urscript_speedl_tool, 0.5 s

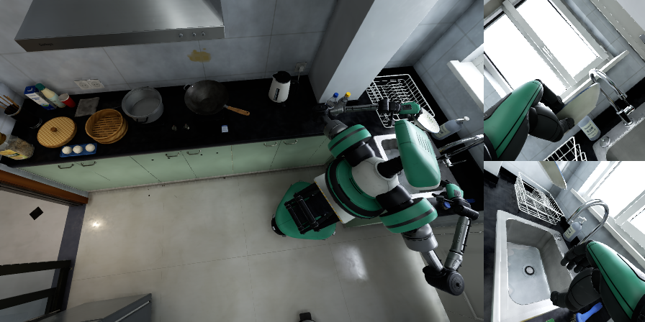R 1122 1063 296, 16 94 30, 44 -34 83, 50, tips 15 14 125, 21 79 125, 4 79 125, -13 80 122, -27 82 109. L 1023 925 686, 75 66 -5, -66 75 12, 0, tips 17 -35 123, 21 -49 125, 5 -47 124, -12 -46 121, -28 -49 110. Base. Camera 1617, 1 92 40, 100 -1 0

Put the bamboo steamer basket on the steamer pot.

speedl(in_tool([0.000, 0.000, 0.000, 0.00, 0.00, 0.00]), a=5) # right
rq_move(122) # right
set_thumb([0.000, 0.000, 0.000]) # right
set_index([0.000, 0.000, 0.000]) # right
set_middle([0.000, 0.000, 0.000]) # right
set_ring([0.000, 0.000, 0.000]) # right
set_little([0.000, 0.000, 0.000]) # right
speedl(in_tool([0.000, 0.000, 0.000, 0.00, 0.00, 0.00]), a=5) # left
rq_move(255) # left
set_thumb([0.000, 0.000, 0.000]) # left
set_index([0.000, 0.000, 0.000]) # left
set_middle([0.000, 0.000, 0.000]) # left
set_ring([0.000, 0.000, 0.000]) # left
set_little([0.000, 0.000, 0.000]) # left
set_base([-0.147, 0.049, 0.000])
